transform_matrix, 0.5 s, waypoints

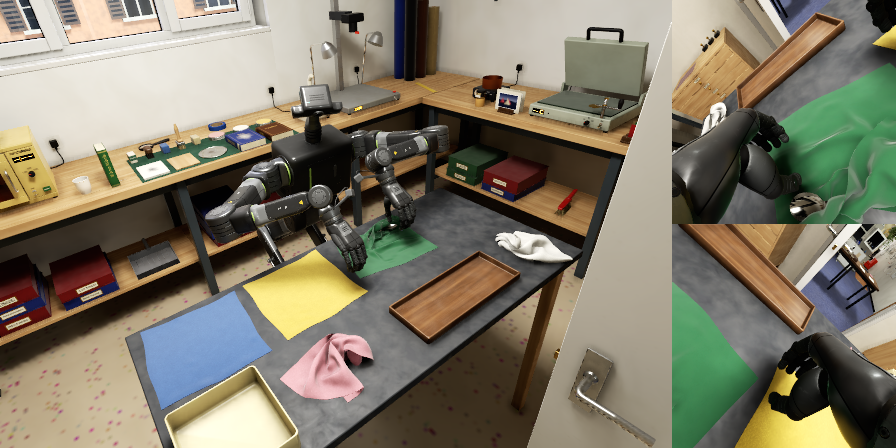R 548 -202 70, -1 0 -100, 99 12 0, 34, tips 15 23 124, 21 72 125, 4 73 125, -13 73 121, -27 75 109. L 480 37 72, 0 0 -100, -100 1 0, 46, tips 15 -16 124, 21 -77 126, 4 -78 125, -13 -78 122, -28 -80 109. Base. Camera 1325 -757 823, -71 46 -54, 58 81 -8
right matrix: -0.123 0.992 -0.005 0.548 0.992 0.123 0.004 -0.202 0.004 -0.005 -1.000 0.070; gripper: 0.034; thumb: 0.015 0.023 0.124; index: 0.021 0.072 0.125; middle: 0.004 0.073 0.125; ring: -0.013 0.073 0.121; little: -0.027 0.075 0.109
left matrix: -0.010 -1.000 -0.002 0.480 -1.000 0.010 0.005 0.037 -0.005 0.003 -1.000 0.072; gripper: 0.046; thumb: 0.015 -0.016 0.124; index: 0.021 -0.077 0.126; middle: 0.004 -0.078 0.125; ring: -0.013 -0.078 0.122; little: -0.028 -0.080 0.109
base: 0.000 0.000 0.000

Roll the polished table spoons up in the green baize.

right matrix: 0.068 0.998 -0.001 0.553 0.998 -0.068 -0.002 -0.151 -0.002 -0.001 -1.000 0.059; gripper: 0.036; thumb: 0.015 0.021 0.124; middle: 0.004 0.072 0.126; ring: -0.013 0.074 0.121; little: -0.028 0.075 0.109
left matrix: -0.001 -1.000 0.005 0.557 -1.000 0.001 0.003 0.076 -0.003 -0.005 -1.000 0.061; gripper: 0.047; little: -0.027 -0.079 0.109
